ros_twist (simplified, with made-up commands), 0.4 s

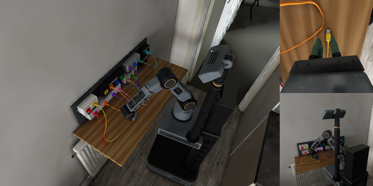R 382 189 954, -1 -43 -90, -100 4 -1, 26. Base. Camera 32 859 2099, 26 -59 -76, -91 -40 0

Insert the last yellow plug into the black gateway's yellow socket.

twist: {linear: {x: -0.007, y: -0.002, z: -0.050}, angular: {x: 0.00, y: 0.00, z: -0.38}}
gripper: {position: 0.026}
cmd_vel: {linear: {x: 0.000, y: 0.000}, angular: {z: 0.000}}
